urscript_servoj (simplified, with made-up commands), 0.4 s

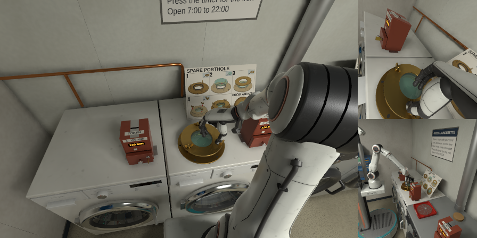R joints 25 12 122 39 55 -122, 524 -63 926, -3 5 -100, 71 70 1, 50, tips 27 26 177, 34 97 178, 8 98 178, -14 58 94, -30 56 85. Torso joints 519. Base. Head -6 46. Camera 21 148 1587, 69 -7 -72, -10 -99 0
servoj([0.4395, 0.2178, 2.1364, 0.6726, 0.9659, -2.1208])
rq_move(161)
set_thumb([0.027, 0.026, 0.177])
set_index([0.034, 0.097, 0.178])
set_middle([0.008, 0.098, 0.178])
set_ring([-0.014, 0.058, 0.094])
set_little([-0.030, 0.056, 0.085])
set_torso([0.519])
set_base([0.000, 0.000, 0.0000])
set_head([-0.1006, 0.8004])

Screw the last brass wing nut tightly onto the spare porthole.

servoj([0.4432, 0.2339, 2.1153, 0.6761, 0.9723, -2.1319])
rq_move(191)
set_thumb([0.018, 0.038, 0.175])
set_little([-0.030, 0.056, 0.084])
set_base([0.000, 0.000, 0.0003])
